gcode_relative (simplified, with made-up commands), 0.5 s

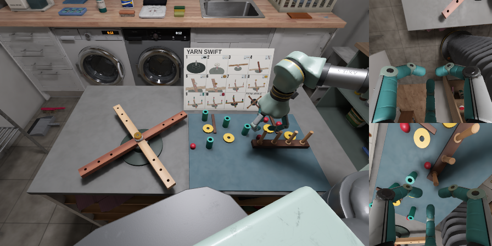R 353 -458 128, 0 1 -100, -92 40 1, 35, tips 0 -26 133, 22 13 132, -22 13 132. L 381 318 295, 0 0 -100, 3 -100 0, 22, tips 0 19 133, 17 -10 133, -16 -10 133. Base. Head -24 50. Camera 95 -32 635, 59 -26 -77, -40 -92 0

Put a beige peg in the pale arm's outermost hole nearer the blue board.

T1 G91 G1 X-2.0 Y-5.4 Z-5.8 A0.0 B0.0 C0.3 S35.2
T2 G91 G1 X0.4 Y0.0 Z-0.2 A0.0 B0.0 C0.0 S22.4
